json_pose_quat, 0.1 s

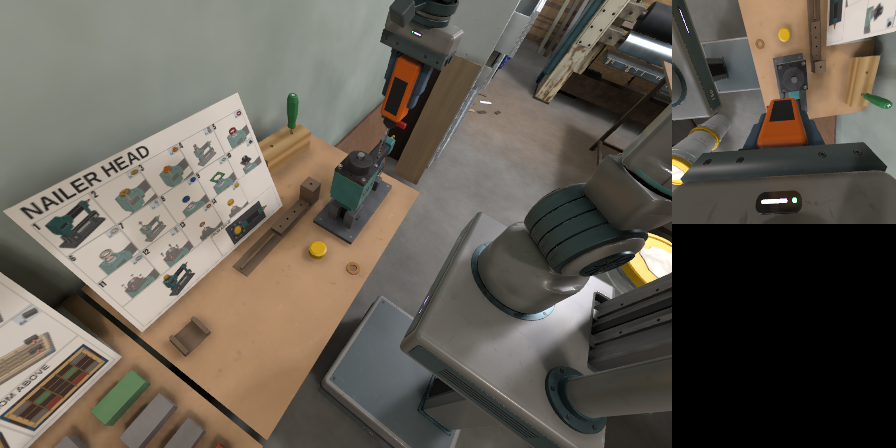R 415 -60 372, 0 0 -100, 100 -1 0, 42. Base. Camera 253 453 650, 24 -56 -79, -81 -57 16
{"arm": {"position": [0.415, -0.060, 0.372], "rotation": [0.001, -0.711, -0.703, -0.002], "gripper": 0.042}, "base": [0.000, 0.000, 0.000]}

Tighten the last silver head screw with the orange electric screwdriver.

{"arm": {"position": [0.430, -0.043, 0.407], "rotation": [0.001, -0.711, -0.703, -0.003], "gripper": 0.032}}
